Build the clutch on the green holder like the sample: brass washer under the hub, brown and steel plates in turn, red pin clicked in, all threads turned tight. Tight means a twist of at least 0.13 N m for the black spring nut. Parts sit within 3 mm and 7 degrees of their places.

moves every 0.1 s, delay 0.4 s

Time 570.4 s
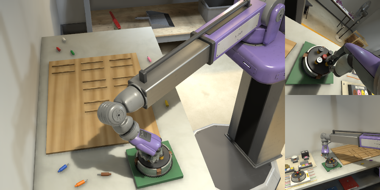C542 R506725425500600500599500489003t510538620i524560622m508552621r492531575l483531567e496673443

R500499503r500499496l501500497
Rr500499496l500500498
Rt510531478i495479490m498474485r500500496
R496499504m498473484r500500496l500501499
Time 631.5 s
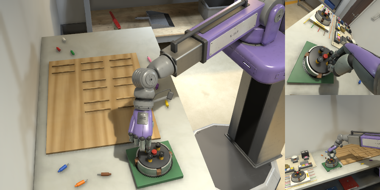C542 R503725437500600500491500400003t515539620i521564623m506551619r492530575l482531568e521672481

R502499500500502500500r500499496
R501499500500504500500t508535477i495470489m500492496r500499496
R501499500500505500500r500499496l500501499
R501499500500507500500t508536477i494469488m499491495r500500496l500501499
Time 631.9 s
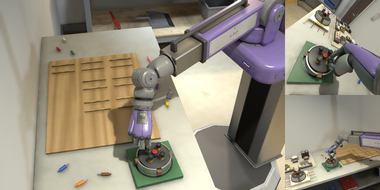C542 R503725437500600500491500400000t514541619i527564623m505546616r492529572l484530563e521672481

R501499501500508500500
R501499501499509500500t508537476l500501499
R501499501499510500500
R501499500500510500500r500500497
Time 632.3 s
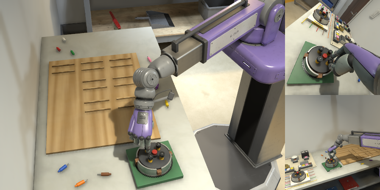C542 R503725437500600500487500401000t514541620i524564623m505544616r492528568l484530559e522672481

R501499500500511500500
R501499500500512500500
R502499500500514500500
R502499500500515500500
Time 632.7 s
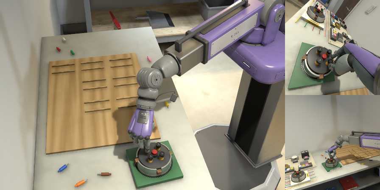C542 R503725437500600500475500403000t514541620i525563623m505543616r492528565l483531557e525672482

R501499500500516500500
R501499500500517500500
R501499500500517500500
R501499500500517500500
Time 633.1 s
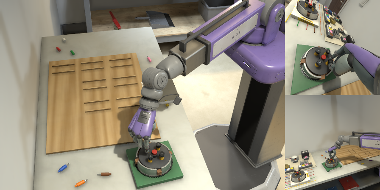C542 R503725437500600500460500408000t514541620i525563623m505543616r492528564l483531556e529672481

R501499500500517501500t509537476r499501499
R501498500500517501500
R501498500500517500500
R501498499500517500500
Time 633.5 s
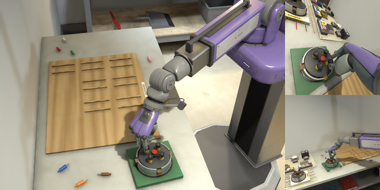C542 R503725437501600500441500419000t514541620i525563623m505543616r492528564l483531556e534672480

R501498499500517500500
R501499500500517500500
R500499500500517500500
R500498500500518501500t511537476i494469487
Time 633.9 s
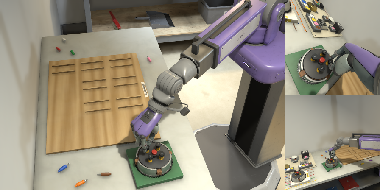C542 R504725437500600500424500435000t514541620i525563623m505543616r492529564l483531556e539672477

R500498499500516501500
R501499499500511500500
R501499498500507500500
R501499498500506500500
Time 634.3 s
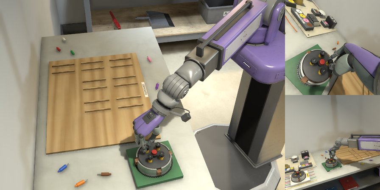C542 R504725437500600500412500453000t513541620i525563623m505544617r492529564l483531556e543672473

R501499497500506500500
R502499497499506500500
R502499497499508500500
R502500497500512500500
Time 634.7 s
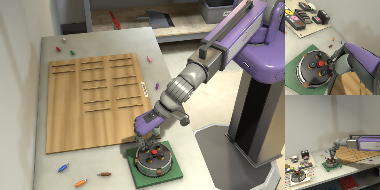C542 R504725438500600500405500468000t515542620i523563623m505544616r492529564l483531556e544672470

R502500497500515500500
R502499497500517500500
R501499498500495500500t507536474i497474490m499490494
R501499497500489500500
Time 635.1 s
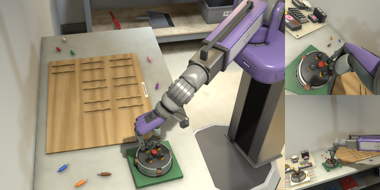C542 R504725438500600500403500475000t514542620i523562623m505544617r492529564l483531556e545672468

hold
Rt506530477i496479490m499488493
Rt506525481
Ri495478490m499490494
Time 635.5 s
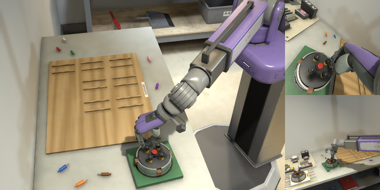C542 R503725439500600501400500490000t515546619i522558622m505545617r492529564l483531556e546672465

R503500501t505520485i495479491m499492495r500500499l500500501
R499500504t502504497i497490496m500504501r500500503l500501504
R497499506t500480506i499505500m501520505r500501509l500499508
R498497505t499468508i500513502m501525506l500500509
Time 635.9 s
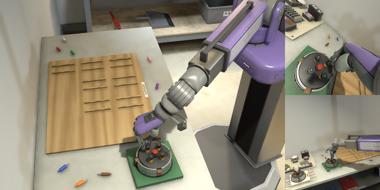C542 R503725438499600500401499483000t516559613i524555621m505541616r492529564l483531556e545672466

R500495503i500513502m501525507
R500494502t499470509i500511501m501523508r499501503
R502494501t499473507r499501503l500501502
R501493500r500501503l500501502
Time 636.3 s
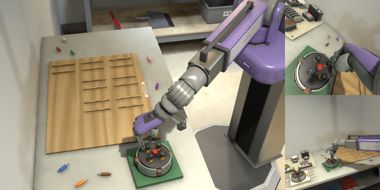C542 R502725438500600500402500483000t516558614i524556621m505545616r492529568l483531560e544672467

R501492501500496500500t501497500r500501503l500501502
R500494501500487500500t501502500l500501504
R500497501500478500500t500503500
R500499500500473500500t500502500l500500502
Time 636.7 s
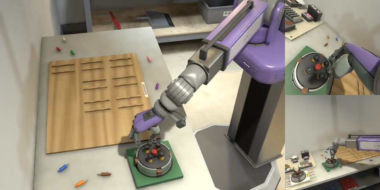C542 R502723439500600500402500483026t515527622i524569623m506568623r491530575l482531566e544671467

R501499500499473500500l500500501
R501499500499473500500
R501499501499473499500
R500499501500472499500
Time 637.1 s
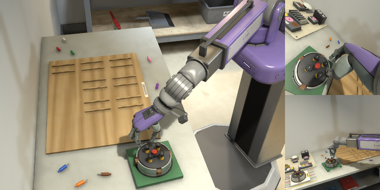C542 R502721439500600501405500468030t515525622i524569623m506569623r491531578l482532570e543669471

R500499500500472500500
R500499500500473500500
R501499500499473500500
R501499501499473499500
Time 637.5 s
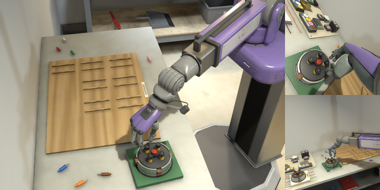C542 R503721438499600500421500439029t515525622i524569623m506569623r491531578l482532570e539669477

R501499501500472499500
R500499500500473500500
R500499500500477500500
R500500501500486500500
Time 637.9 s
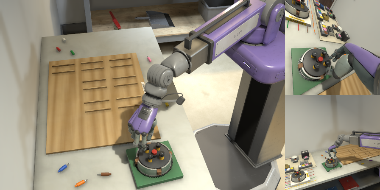C542 R503721438500600501448500415029t515525622i524569623m506569623r491531578l482532570e531669481

R501501501
hold
hold
hold
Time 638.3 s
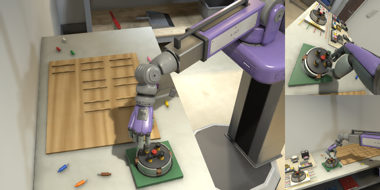C542 R503721437500600500485500401029t515525622i524569623m506569623r491531578l482532570e523669482

hold
hold
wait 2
R500501501
R500503500
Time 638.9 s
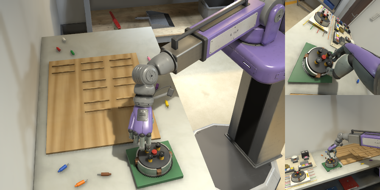C542 R503722437500600500490500400029t515525622i524569623m506569623r491531578l482532570e521670481

R501504500
R501504500
R501505500
R501505500
R501503500499500500500
hold
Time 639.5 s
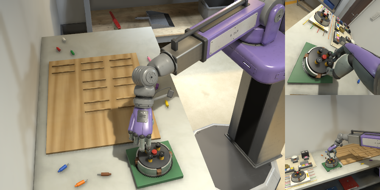C542 R503723437500600500490500400029t515525622i524569623m506569623r491531578l482532570e521671481

hold
hold
Rt500504500i500496500m500497500
Rt500506500i500494500m500495500
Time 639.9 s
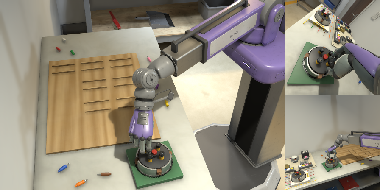C542 R504725436500600500490500400029t515525622i524569623m506569623r491531578l482532570e522672481

Ri500494500m500495500
Rt500505500i500494499m500495500
Rt500505500i500494499m500495500
Rt500505500m500495500
Rt500505500i499502500m500495500
Rt500499499m500495500
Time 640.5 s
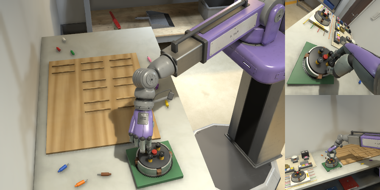C542 R503725436500600500490500400019t515530622i524564623m506565623r491531578l482532570e522672481

Rt501510496i499493499m500496498r500500499
Rt503524489i498485496m499490494r500499496l501499497
Rt503529486i498483495m499487493
Rt504532483i497482494m499487493r500499496l502499496
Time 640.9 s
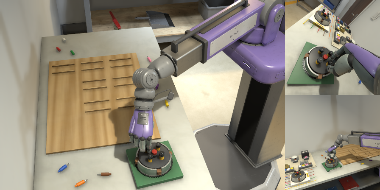C542 R503725436500600500490500400012t515534623i524561623m506559623r491531578l482532570e522672481

Ri496482494m500489494r500499496l502500496
Rt508532481i495479492m500490494r500499496l502500496
R501498500500501500500t511533480i494475491m500490494r500499496l501499496
R501498500500502500500t512535476i493473489m500488492r500499496l500499496
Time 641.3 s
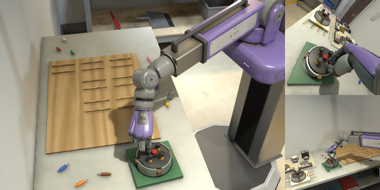C542 R503725437500600500490500400007t515536621i524560622m505555621r491531576l482531568e522673481

R501499500500503500500t515532478i492473488r500499496l500499496
R501499501500504500500t515537476i493470486m499489494r500499496
R501499500500505500500t515537476i493469486r500499496l500501498
R501499500500506500500t515537476r500500496
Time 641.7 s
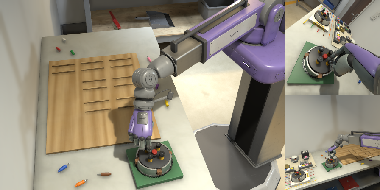C542 R503725437500600500490500401000t509542619i527560622m505547617r492530573l484531563e521672481

R501499500500508500500
R502499500500509500500t515538474r500500497l501500499
R502500500500510500500
R502500500500511500500i492467485r500500497
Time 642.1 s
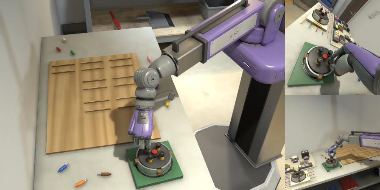C542 R503725437500600500485500401000t510541620i525561623m505545617r492528568l483530558e523672481

R502500500500511500500
R502499500500512500500
R501499500500511500500t516538474i492467485l500500501
R501499500500509500500
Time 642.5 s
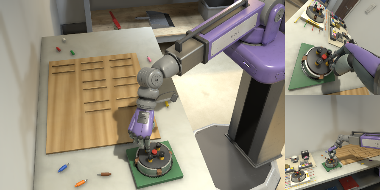C542 R503725437500600500475500403000t511541620i525561623m506545618r492528565l483531557e526672481

R501499500500507500500t518538474i492467484
R501499500500507500500
R501499500500506500500
R500499501500499500500
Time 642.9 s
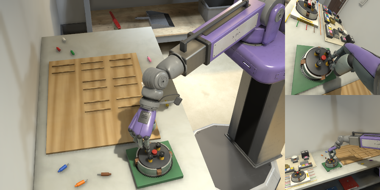C542 R503725437500600500461500408000t510542620i526560622m506545618r492528564l484531556e529672481

Rt520538473
hold
hold
hold
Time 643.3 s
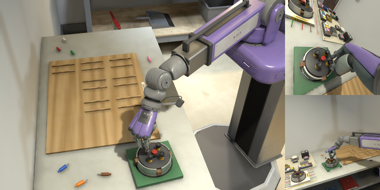C542 R503725437501600500452500412000t509542620i526560622m506545618r492528564l483531556e531672480

Rt516529483i494476490m499493495
Rt505509497i498493498m500498499r500500499
Rt500499500i501500500m500501500r500500501l500501500
Ri501500500r500500499l500500499
Rt498500499i500499500m500501500r500500499l500499500
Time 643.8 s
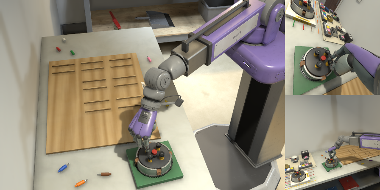C542 R503725437501600500455500411000t510542620i526560622m506545618r492528564l483531556e530672481

Ri499500500m500501500l500499500
Rt501499499i500502500m500503500l500500501
Rt502494500i499505500m500511502r500500503l500500502
Rt504490501i499508500m500518504r499502506l500500508
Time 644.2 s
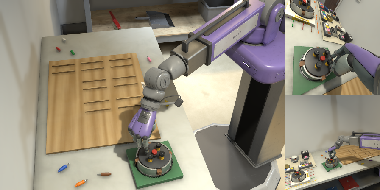C542 R503725437501600500454500411001t509539621i526563623m506547618r492528565l483531556e530672481

Rt504490501m501522505r499502508l500500509
Rt503493501i499502500m501520504r500501505l500501509
Ri499499500m500507502r500501503l500501505
Rm500499500r500501503l500501503
Rr499501503l500501502
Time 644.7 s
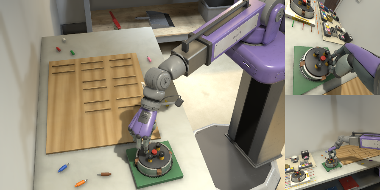C542 R503725437501600500454500411015t512533621i525568624m506556619r492529567l483530558e531672481

Rr499501503l500501502
Rl500501502
Rr500500502l500501502
Rl500501502
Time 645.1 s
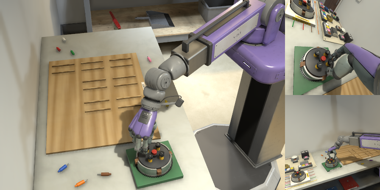C542 R503725437501600500454500411030t514526622i524570623m506571623r492531574l482531566e531672481

R500497501500499500500
R501493501500496500500
R501489501500491500500l500500501
R500487501500480500500
R501488502500468500500
R505491502499457500500
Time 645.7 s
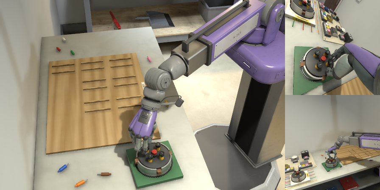C542 R503725437501600500455500411029t514525622i524570623m506569623r491531579l482532569e531672481

R509494503499450500500r500500499
R511497503500446499500
R511498502500445499500
R511499502500444499500
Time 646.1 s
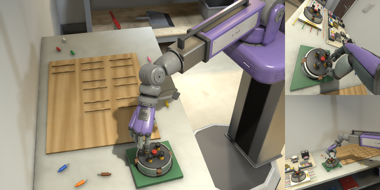C542 R504721437500600501478501402029t514525622i524570623m506569623r491531579l482532570e525669481

R512499503500445499500
R512500503500448499500
R511501503500452499500
R508505502500462499500
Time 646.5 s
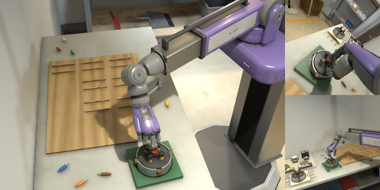C542 R508719437500600500546501411029t514525622i524570623m506569623r491531578l482532570e511668476

R505507502501473500500
R502505501501486500500
R501502501501494500500
hold
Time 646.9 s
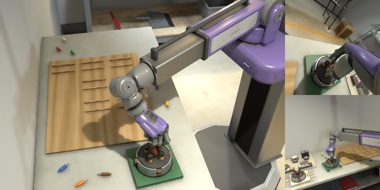C542 R511720438500600499589500454029t514525622i524570623m506569623r491531578l482532570e504668462

hold
hold
hold
hold
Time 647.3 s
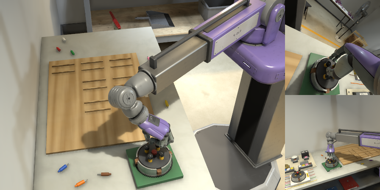C542 R513722438500600500599500486029t514525622i524570623m506569623r491531578l482532570e503670456

R500502502
R500505502499499500500
R500507502
R500506502
R500503502
hold
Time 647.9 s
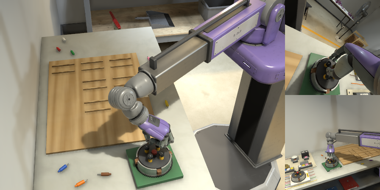C542 R513722438500600500599500486029t514525622i524570623m506569623r491531578l482532570e503670456

hold
Rt500501500i500495499m500499500
Rt500504500i500492499m500496500
Rm500496500
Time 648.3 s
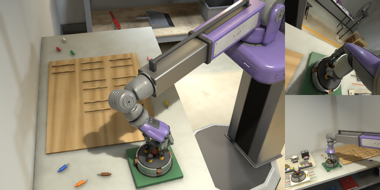C542 R513725438500600500599500487029t515526622i524570623m506569623r491531578l482532570e503673456

Rt500504500m500496500
Rt500504500i500498500m500496500
Rt500504500i500502500m500496500
Rt500504500m500496500
Rt500504500m500496500
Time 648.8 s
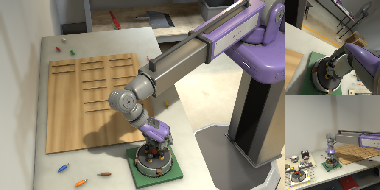C542 R513725438500600500599500487023t515528622i524564623m506567623r491531578l482532570e503673456

Rt500504500i500502500m500496500
Rt500499500i500502500m500495500
Rt501507497i499498499m500497498r500500499l501500500
Rt503522490i498489498m499490495r500499496l501499497
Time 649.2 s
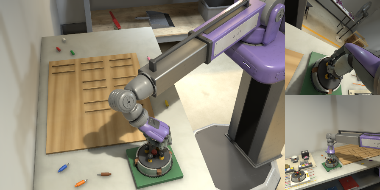C542 R513725438500600500599500487014t515533622i524564623m506561623r491531578l482532570e503673456

Rt505534481i498482495m499484490l502499496
R500499502t505535479i498483495m499481490r500499496
Rt506536478i498482494m497480489r500499496l502500496
Rt506538475i497480493m496479488r500499496l501499496
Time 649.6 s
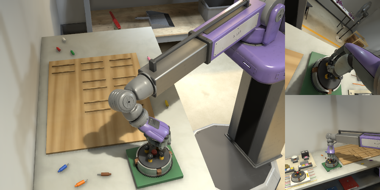C542 R513725438500600500599500487013t515534622i524565622m506559623r491531578l482532570e503673456

Rt507539474i496475490m500493496r500499496l501499496
R503498501500501500500t506534478i494475491m500495498r500499496l501499496
R503499500500502500500t506534478i495473490m500495498r500499496l501500497
R503499499500503500500m500495497r500499496l500500497
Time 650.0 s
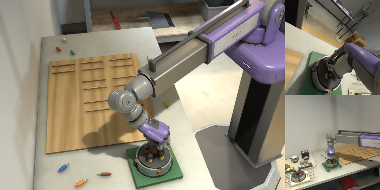C542 R513725438500600499599500487002t515539620i524563623m505548618r491530574l483531565e503673456

R502499501500500500500t507539474m499489495r500499496
R503498500r500500496l500501498
Rr500500496
Rt507538473i496485493m499488493
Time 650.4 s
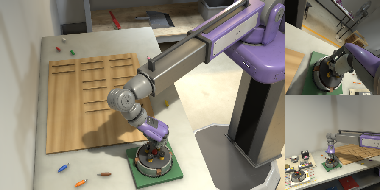C542 R512725439500600500599500485000t515545619i524549619m505542615r492529570l484530560e503673457

Rr500500497
Rt507539471i496484492m498488492
R504499499t507539471i495483491m498488491r500501498
R501499501m498491494
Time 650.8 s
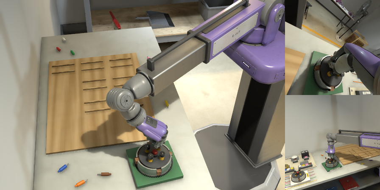C542 R511725440500600500599500485000t515546620i523550619m505541617r492528566l483531557e502672457

R498498503t508538472
R498497503
R499494502t508537472m498489492
R501490501i495483491
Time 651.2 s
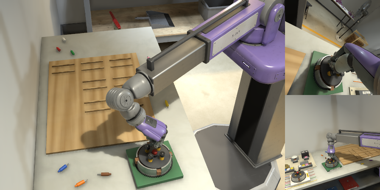C542 R511725440499600500599501485000t515548620i523551620m505537616r492528565l483531556e502672457

R501486501t508536472m498488491
hold
R501495501t501493503i500503501m501512506r500501501l501500504
Rt501496502i500501501m501511505r500501504l500500507
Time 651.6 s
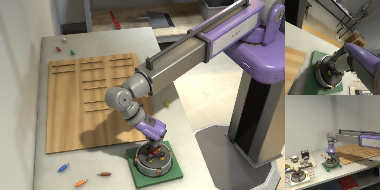C542 R510725440500600500599500486000t514551619i524550620m505538617r492529564l483531556e501672457

Rt501499500m500509504r500500502l500500505
Rt500505496i499494498m499505501r500500496l500500498
Rt500502497i500495498m499505502r500499496
Rt499497500i500498500m499508504r500500496l501500496
